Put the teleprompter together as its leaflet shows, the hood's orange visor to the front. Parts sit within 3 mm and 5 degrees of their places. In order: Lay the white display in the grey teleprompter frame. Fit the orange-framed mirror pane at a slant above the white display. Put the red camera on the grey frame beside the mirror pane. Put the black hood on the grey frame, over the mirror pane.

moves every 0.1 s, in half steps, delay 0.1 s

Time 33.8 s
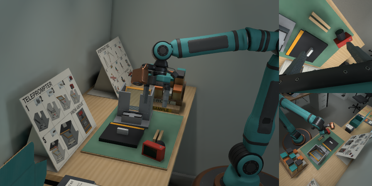C521 R530655617494595469567481428110

R519556365506472525500
R516560372505474523500
R513560383504478521500
R508556408502482515500
R503546434500486512500
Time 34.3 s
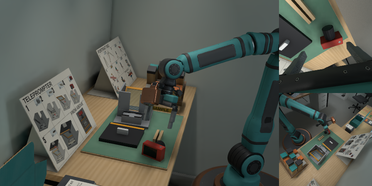C521 R533666592485595472580496441110

R503530463
hold
R501504494
hold
hold
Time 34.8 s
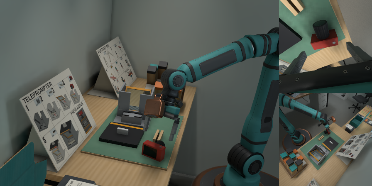C521 R534672583482594472584500446110

hold
hold
R499498503
R500498504
hold
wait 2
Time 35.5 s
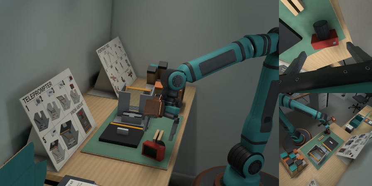C521 R534672584482594471584500446110

hold
R498516497
R495536492
R490556485501502502500
R489562483
R491556482
R493548485
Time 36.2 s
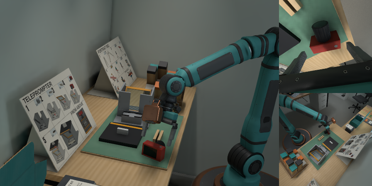C521 R532679582481594472584500445110

R493538488
R496530493
R497518495
hold
hold
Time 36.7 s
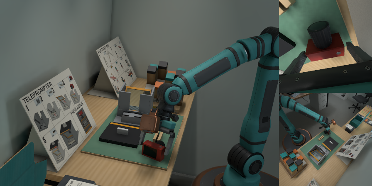C521 R531687580481594472583501445110

hold
R501498502498500501460
R501498502498500501460
R501498502500500500460
R501496502500500500460
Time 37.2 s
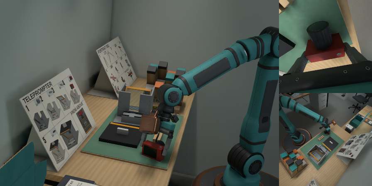C521 R531687580481594472584501445088

R501496502500500500490
R503496501500500500490
R503496501500500500490
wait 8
R501472502
R500450507500498500500
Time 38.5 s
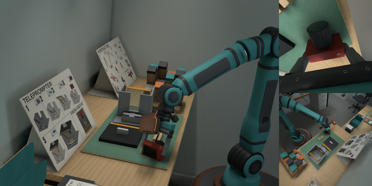C521 R531687580481594472584501445088

R493422526500494500500
R486406553500490500500
R476402582500484500500
R469402605500480500500
R464410620500478500500
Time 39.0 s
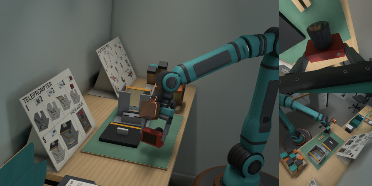C521 R528673587482594471586500450088

R461418629500478500500
R460422634500476500500
R459428637500476500500
R458432640502476499500
R457438641502476499500
